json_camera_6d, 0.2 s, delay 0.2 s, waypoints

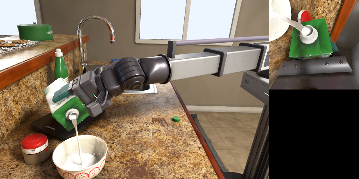R -176 42 500, -88 45 13, -44 -70 -56, 66. Camera 1278, 2 -93 -37
{"arm": {"position": [-0.176, 0.042, 0.500], "rotation": [0.160, 0.555, -0.816, -0.437, -0.701, -0.563], "gripper": 0.066}}

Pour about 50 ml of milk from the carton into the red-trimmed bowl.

{"arm": {"position": [-0.174, 0.049, 0.502], "rotation": [0.172, 0.465, -0.869, -0.485, -0.728, -0.485], "gripper": 0.058}}
